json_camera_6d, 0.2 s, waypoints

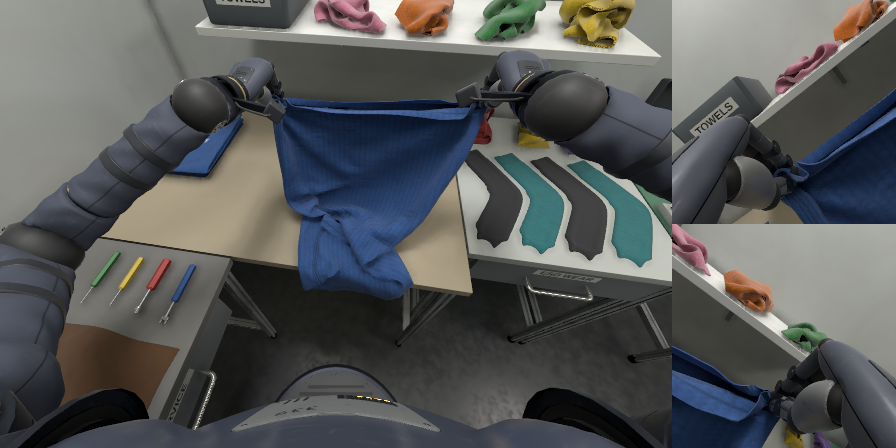R 288 -242 498, 11 0 99, 14 -99 -2, 0, tips 15 39 124, 21 50 125, 3 45 125, -13 47 121, -28 49 110. L -128 -270 562, 16 -1 99, -21 98 4, 0, tips 14 -41 124, 21 -51 126, 2 -47 126, -12 -47 122, -27 -87 110. Base. Head 0 54. Camera 595, 0 -58 -81
{"right": {"position": [0.288, -0.242, 0.498], "rotation": [-0.984, -0.144, 0.104, 0.143, -0.990, -0.018], "gripper": 0.000, "thumb": [0.015, 0.039, 0.124], "index": [0.021, 0.050, 0.125], "middle": [0.003, 0.045, 0.125], "ring": [-0.013, 0.047, 0.121], "little": [-0.028, 0.049, 0.110]}, "left": {"position": [-0.128, -0.270, 0.562], "rotation": [0.964, 0.217, -0.155, -0.213, 0.976, 0.043], "gripper": 0.000, "thumb": [0.014, -0.041, 0.124], "index": [0.021, -0.051, 0.126], "middle": [0.002, -0.047, 0.126], "ring": [-0.012, -0.047, 0.122], "little": [-0.027, -0.087, 0.110]}, "base": [0.000, 0.000, 0.000], "head": [-0.001, 0.950]}

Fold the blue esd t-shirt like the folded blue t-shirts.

{"right": {"position": [0.312, -0.240, 0.521], "rotation": [-0.972, -0.190, 0.141, 0.191, -0.982, -0.006], "gripper": 0.000, "thumb": [0.020, 0.075, 0.106], "index": [0.019, 0.030, 0.116], "middle": [0.006, 0.036, 0.120], "ring": [-0.013, 0.046, 0.122], "little": [-0.027, 0.049, 0.110]}, "left": {"position": [-0.128, -0.291, 0.570], "rotation": [0.964, 0.218, -0.154, -0.219, 0.976, 0.015], "gripper": 0.000, "thumb": [0.019, -0.074, 0.106], "index": [0.019, -0.031, 0.116], "middle": [0.005, -0.037, 0.120], "ring": [-0.012, -0.048, 0.122], "little": [-0.027, -0.089, 0.109]}, "base": [0.000, 0.000, 0.000], "head": [-0.001, 0.950]}
